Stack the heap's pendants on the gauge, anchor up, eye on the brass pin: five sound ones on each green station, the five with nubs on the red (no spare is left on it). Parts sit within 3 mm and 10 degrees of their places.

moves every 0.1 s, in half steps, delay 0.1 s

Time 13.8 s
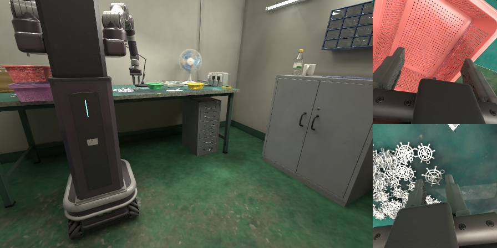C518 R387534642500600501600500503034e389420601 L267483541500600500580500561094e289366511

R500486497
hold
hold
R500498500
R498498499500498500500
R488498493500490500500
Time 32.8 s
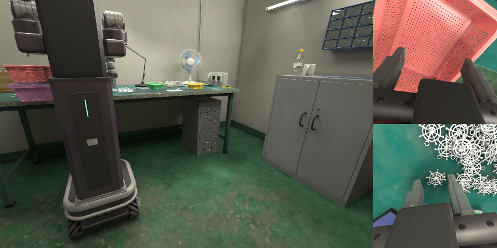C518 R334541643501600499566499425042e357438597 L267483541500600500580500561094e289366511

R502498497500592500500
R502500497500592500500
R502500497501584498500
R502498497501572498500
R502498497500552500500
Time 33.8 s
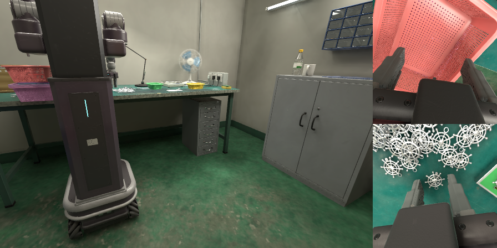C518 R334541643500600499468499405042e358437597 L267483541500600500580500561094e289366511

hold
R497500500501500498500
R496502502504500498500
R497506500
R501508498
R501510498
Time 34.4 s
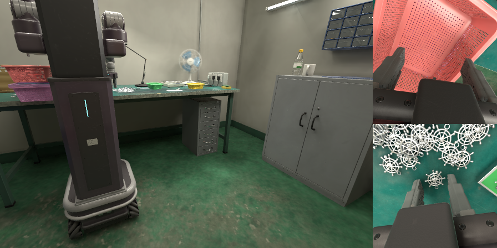C518 R334543643501600501468501405042e357438597 L267483541500600500580500561094e289366511

R501508498
R501506498
R501504498
R501504498
hold
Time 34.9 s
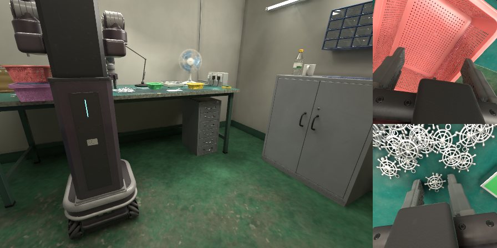C518 R334545643501600501468501405042e357441597 L267483541500600500580500561094e289366511

R502500497
hold
R501498498
hold
R501498498500502500490
hold
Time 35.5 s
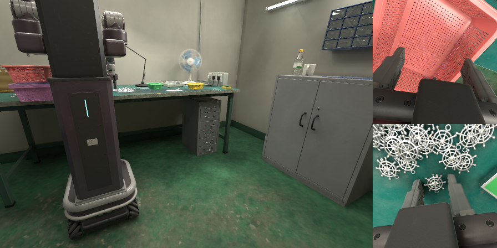C518 R334545643501600501468501405042e357441597 L267483541500600500580500561094e289366511

R501498498500500500500
hold
hold
R501492498500500500495
R501486498
R501472498
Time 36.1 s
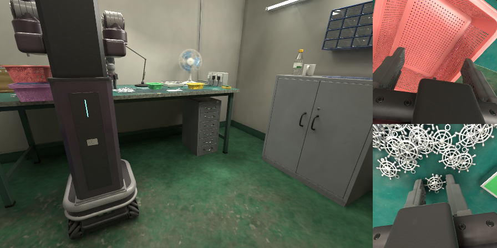C518 R334544643501600500468501405036e357441597 L267483541500600500580500561094e289366511

R501458498
R501450498
R501450498
R501460498
R501474498
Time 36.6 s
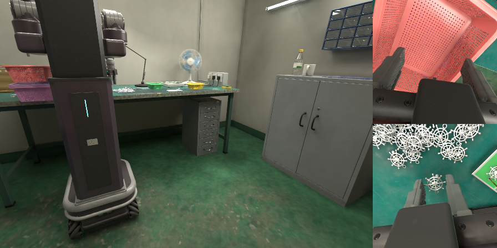C518 R334533643501600501468501405036e357431597 L267483541500600500580500561094e289366511

R501488498
R500494500
hold
R501498498
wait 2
R496498495500486500500
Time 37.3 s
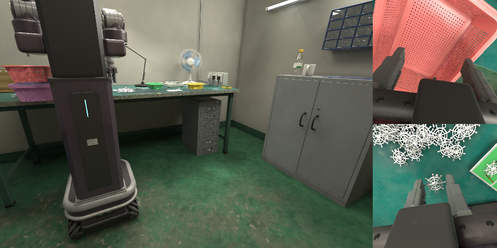C518 R334531643501600500468501405036e357428597 L267483541500600500580500561094e289366511

R490498490500468500500
R480498483500442500500
R471498475499420502500
R469498471497408500500
R467498470497406500500
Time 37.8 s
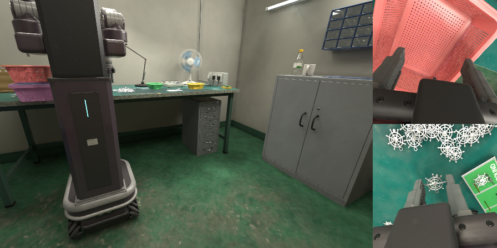C518 R330531640501600501508501400036e355427595 L267483541500600500580500561094e289366511

R469498471499406502500
R469500471499406502500
R468500473500406500500
R468498473500404500500
R469498471497406500500
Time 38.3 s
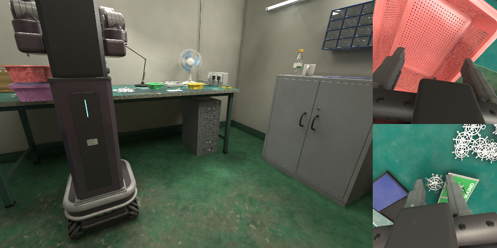C518 R321532632501600501583500444036e349426591 L267483541500600500580500561094e289366511

R469498471497406500500
R468498473499406502500
R469498471499406502500
R469498471499406502500
R468498473499406502500
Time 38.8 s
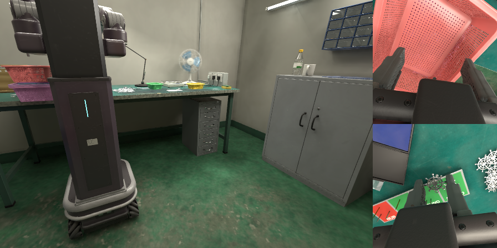C518 R312531625500600500596500529036e344426587 L267483541500600500580500561094e289366511

R468500473500404500500
R471500473500404500500
R469498471499406502500
R468498473499406502500
R469498474500406500500
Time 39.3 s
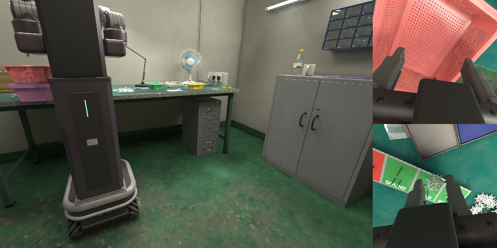C518 R303532618500600500538500593036e338426582 L267483541500600500580500561094e289366511

R468498473500406500500
R469498471499406502500
R469500471499404502500
R469500474499404502500
R469498474500406500500
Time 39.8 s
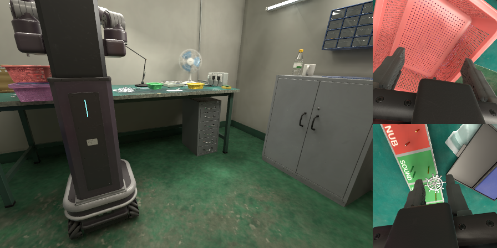C518 R294532610500600500451500587036e334428577 L267483540500600500580500561094e289366511

R468498473500406500500
R469498471499406502500
R471498473499406502500
R469498474499406502500
R474500475499414502500
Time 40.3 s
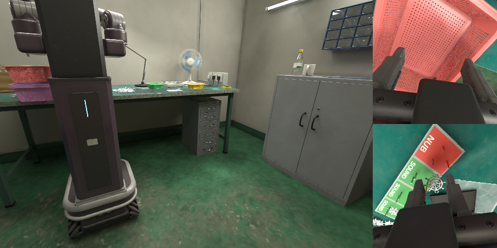C518 R285532603500600500402500517036e329431572 L267483540500600500580500561094e289366511

R477500480500428503500
R485504486499448502500
R495504494500468500500
R501502498502486501500
hold
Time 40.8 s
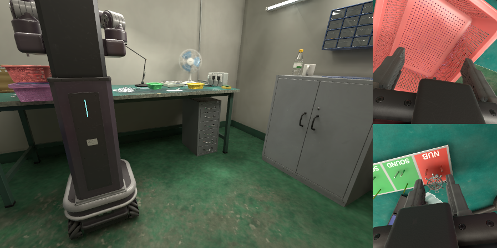C518 R279533599500600500408500460036e326434569 L267483540500600500580500561094e289366511

R503498500500500500500
hold
hold
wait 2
R504498498
R506498499
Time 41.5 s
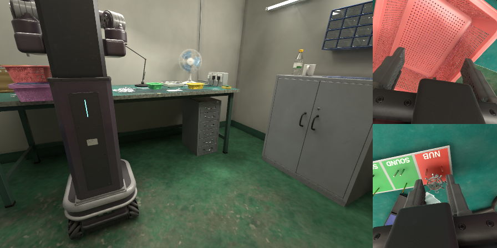C518 R279533599500600500409500458036e326434569 L267483540500600500580500561094e289366511

hold
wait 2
R502498497
R502500491
R502502491
R502504494
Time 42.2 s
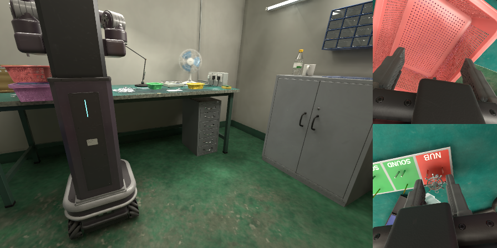C518 R280533598500600500409500458036e326434569 L267483540500600500580500561094e289366511

R502504494
R502506497
R501506498
R503508500
R504508498
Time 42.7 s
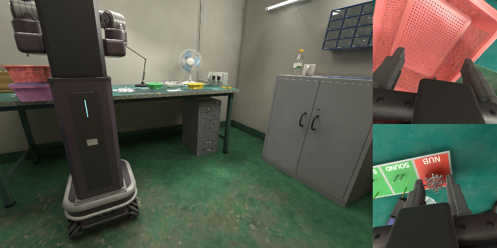C518 R279535597500600500409500458036e326435569 L267483540500600500580500561094e289366511

R503508500
R501508498
R501508498
R503508500
R504508498
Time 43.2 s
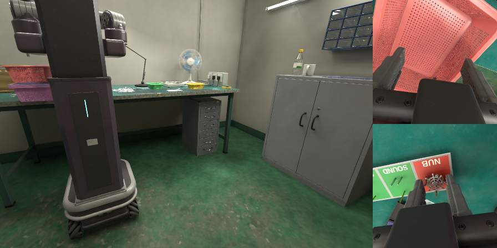C518 R279538597500600500409500458036e326438569 L267483540500600500580500561094e289366511

R503508500
R501508498
R501508498
R504508498
R504506498
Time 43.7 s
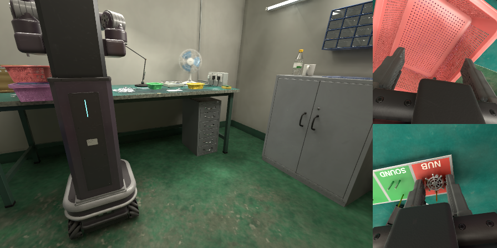C518 R279541597500600500409500458036e326441569 L267483540500600500580500561094e289366511

R504504498
R501502498
hold
hold
R504498498500500500510
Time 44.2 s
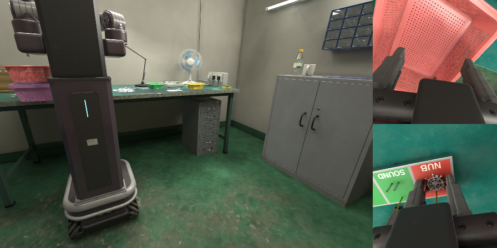C518 R279542597500600500409500458036e326442568 L267483540500600500580500561094e289366511

R504498498500500500505
R503496500
R503480500
R503460500
R501450498
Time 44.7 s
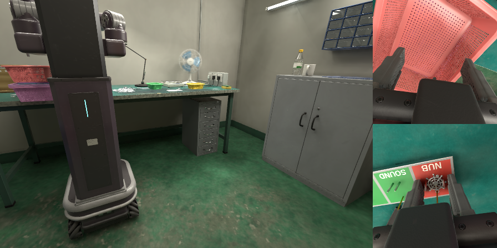C518 R280541597500600500409500458041e326440569 L267483540500600500580500561094e289366511

R503452500
R506464502500508500500
R514476505500520500500
R534486515500552500500
R556494525500582500500
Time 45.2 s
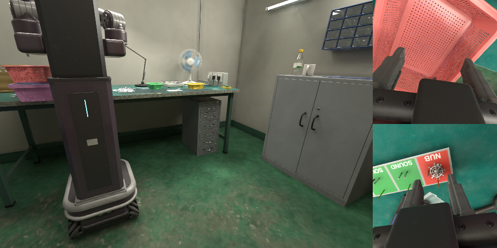C518 R281530598500600500407500465041e327430569 L267483540500600500580500561094e289366511

R565498530500594500500
R565498530500596500500
R565498530500598500500
R565498530501598498500
R564498528501596498500
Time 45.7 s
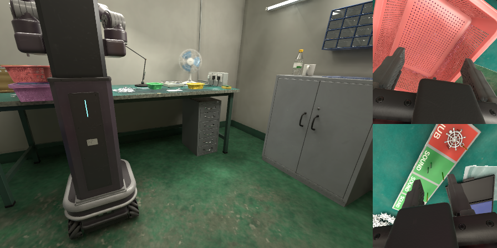C518 R297530606499600500412499547041e334422575 L267483541500600500580500561094e289366511

R564498528501596498500
R565498530500596500500
R565500530500598500500
R565500530500598497500
R563498530501596498500
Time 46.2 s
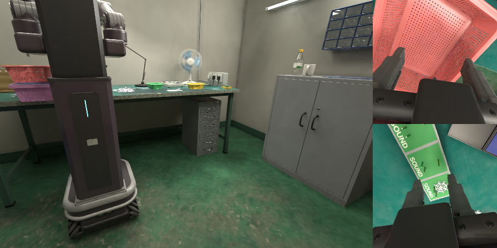C518 R314530614499600500483500599041e343418582 L267483541500600500580500561094e289366511

R564498528501596498500
R564498528500598500500
R565498530500598500500
R565500530501596498500
R564500528501596498500
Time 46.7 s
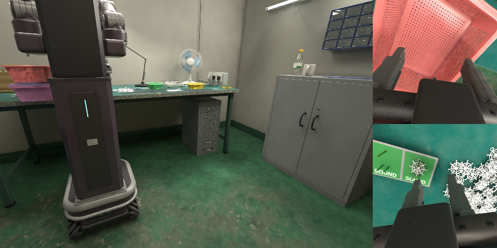C518 R331530623500600500568500573041e353416589 L267483541500600500580500561094e289366511

R563500530501596498500
R563498530501598498500
R563498530500598500500
R564498528500596500500
R564500528501596498500
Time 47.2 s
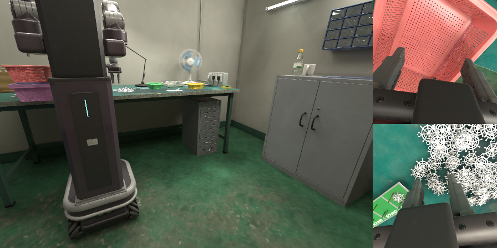C518 R348530631500600500600500491041e364416594 L267483541500600500580500561094e289366511

R564500528501596498500
R564500528501598498500
R561498529501598498500
R563498530501596498500
R564498528501596498500
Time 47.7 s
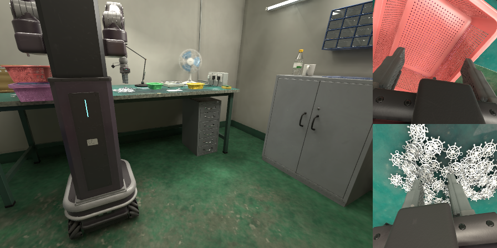C518 R365531640500600500554500416041e375418599 L267483541500600500580500561094e289366511

R561500529501596498500
R558510526501598498500
R553524525503596500500
R541534519503586500500
R527538511501574498500
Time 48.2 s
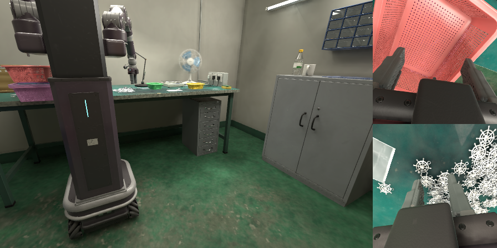C518 R381533648500600500466500406041e386423603 L267483541500600500580500561094e289366511

R515530506501552498500
R509518502501532498500
R504508498501516498500
hold
hold
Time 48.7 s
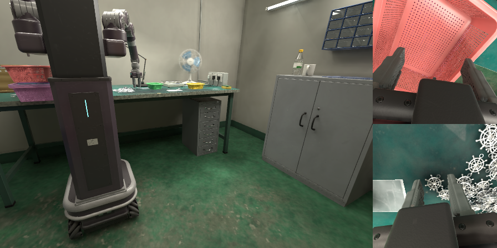C518 R386541650500600500429500429041e388431604 L267483541500600500580500561094e289366511

hold
hold
hold
R498498499
R497498498
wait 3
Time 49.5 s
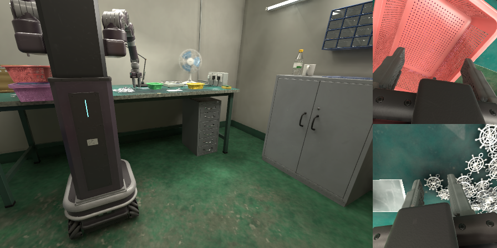C518 R385541650501600500430500429041e388431604 L267483541500600500580500561094e289366511

R501498498502500501460
R504498498
R507500498502500501500
R506500499
R504500498502500501500
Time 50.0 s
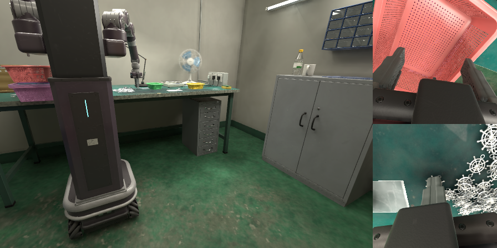C518 R386541650500600501430501429000e389431604 L267483541500600500580500561094e289366511

R501502498
R501506498
R500506500
R498506499
R500506497
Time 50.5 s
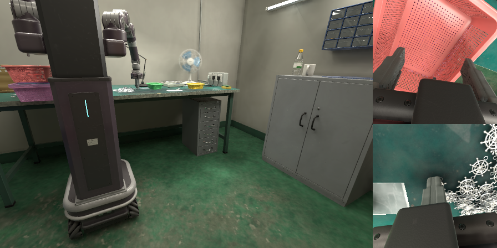C518 R387543650499600501430501429000e389432604 L267483541500600500580500561094e289366511

R500506497
R501504498
R500502497
R500502497
R500502497
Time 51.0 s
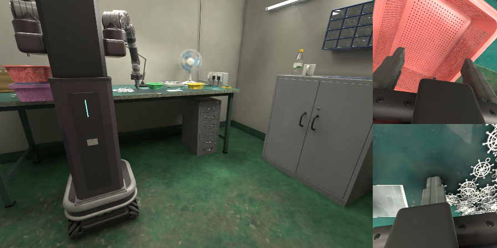C518 R386544650499600501430501429000e389434604 L267483541500600500580500561094e289366511

R500498497
hold
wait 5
R501500498
hold
R501502498
